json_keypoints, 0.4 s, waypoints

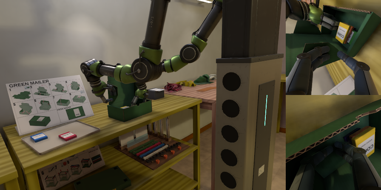R 532 85 21, 6 38 -92, 13 91 38, 4, tips 0 -9 144, 12 11 146, -12 12 147. L 550 244 141, 34 -74 -57, -24 52 -82, 18, tips 0 19 146, 12 -18 146, -12 -16 146. Base. Camera -451 712 373, 80 -56 -21, -58 -81 -7
{"right": {"points": [524.8, 40.0, 131.5, 530.6, 74.3, 16.1, 533.8, 96.2, 25.2], "thumb": [0.0, -9.3, 143.8], "index": [11.5, 11.2, 146.4], "middle": [-11.5, 12.2, 146.7]}, "left": {"points": [508.6, 333.5, 209.7, 545.0, 254.2, 125.2, 554.2, 234.2, 156.6], "thumb": [0.0, 18.6, 145.6], "index": [11.5, -18.0, 146.1], "middle": [-11.5, -15.7, 145.8]}, "base": [0.0, 0.0, 0.000]}

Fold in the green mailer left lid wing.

{"right": {"points": [523.1, 38.1, 117.6, 525.9, 56.8, -4.3, 533.7, 108.9, 17.1], "thumb": [0.0, -43.0, 150.9], "index": [11.5, 11.6, 146.5], "middle": [-11.5, 12.4, 146.3]}, "left": {"points": [546.5, 294.8, 207.9, 582.4, 215.6, 122.8, 592.1, 194.6, 155.9], "index": [11.5, -18.5, 146.9], "middle": [-11.5, -19.2, 146.9]}, "base": [-0.1, -0.1, -0.001]}
